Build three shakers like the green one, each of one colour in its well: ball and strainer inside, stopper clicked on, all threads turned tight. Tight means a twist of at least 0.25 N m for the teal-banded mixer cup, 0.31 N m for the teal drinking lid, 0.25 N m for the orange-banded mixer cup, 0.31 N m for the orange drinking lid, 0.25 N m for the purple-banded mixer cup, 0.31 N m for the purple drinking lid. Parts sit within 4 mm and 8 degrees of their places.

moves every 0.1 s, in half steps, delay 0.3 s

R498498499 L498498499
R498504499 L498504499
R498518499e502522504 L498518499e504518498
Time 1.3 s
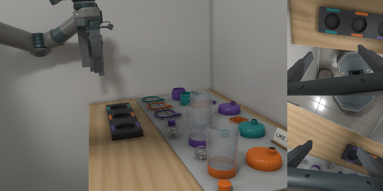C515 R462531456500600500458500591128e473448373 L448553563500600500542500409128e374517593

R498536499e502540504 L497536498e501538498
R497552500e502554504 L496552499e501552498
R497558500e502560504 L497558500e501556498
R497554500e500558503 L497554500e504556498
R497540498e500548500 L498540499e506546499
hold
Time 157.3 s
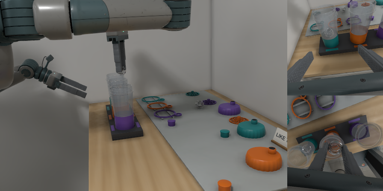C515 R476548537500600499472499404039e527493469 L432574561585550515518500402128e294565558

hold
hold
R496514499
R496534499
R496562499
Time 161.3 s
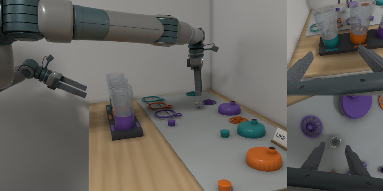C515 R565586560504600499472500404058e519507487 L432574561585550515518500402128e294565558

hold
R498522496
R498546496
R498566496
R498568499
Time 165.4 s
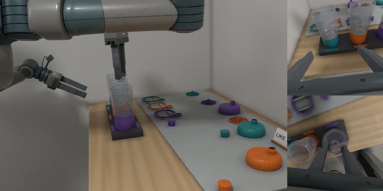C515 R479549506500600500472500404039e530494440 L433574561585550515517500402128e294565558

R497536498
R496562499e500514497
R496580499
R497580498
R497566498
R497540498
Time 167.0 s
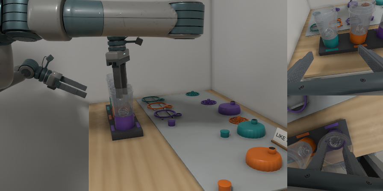C515 R479567506500600500472500404044e530499439 L432574561585550515518500402128e294565558

R545410497500492500500
R589430496500484500500
R631466495500478500490
R657500493500474500500
R667520493500472500500
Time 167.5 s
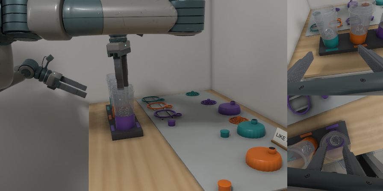C515 R483555506500600500475500403044e530494434 L432574561585550515517500402128e294565558

R670532493501472498500
R670538493501472498500
R670542493500472497500
R669546492501470496500
R667550493501470496500
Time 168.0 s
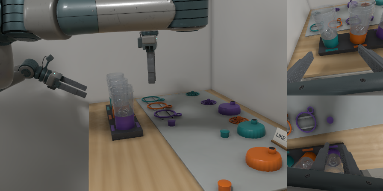C515 R516557505499600500493500400034e528492420 L432574561585550515518500402128e294565558

R665554494502472497500
R661558496501472498500e508514539
R649560494500474497500
R618554495501478496500
R582544495501484496500
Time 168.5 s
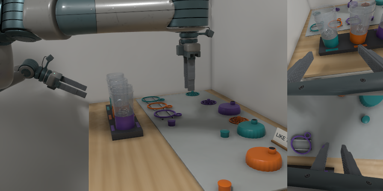C515 R547566504498600500512500401034e528494421 L432574561585550515518500402128e294565558

R544528496
hold
hold
hold
hold
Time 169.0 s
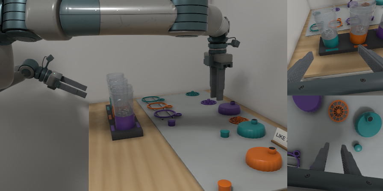C515 R571576502499600500526501404034e530497429 L432574561585550515518500402128e294565558

hold
B500500501
B500499508
B501496520
B502493535
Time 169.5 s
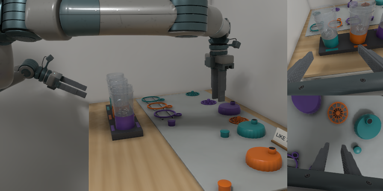C515 R571577502499600500527500404034e530497429 L432574561585550515518500402128e294565558

B503490547
B504489557
B505487565
B505487570
B504487571
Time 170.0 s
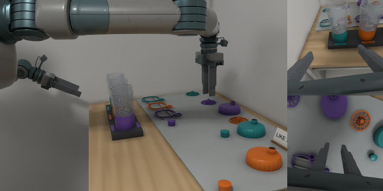C515 R566577527499600500538500408034e533497445 L421574569583550525529500404128e286565550

B504487569
B504487565
B504489557
B503491546
B502494534
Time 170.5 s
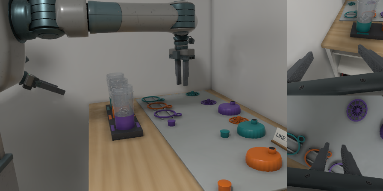C515 R545577579500600500561500421034e535497490 L394574581573550546553500415128e269565528

B501497520
hold
hold
hold
hold
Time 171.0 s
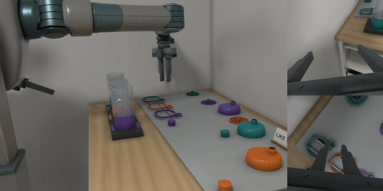C515 R529577602500600500571500430034e530497517 L380574584566550555564500423128e261565512

hold
hold
hold
R513502503502500497500
R531508512505500494500
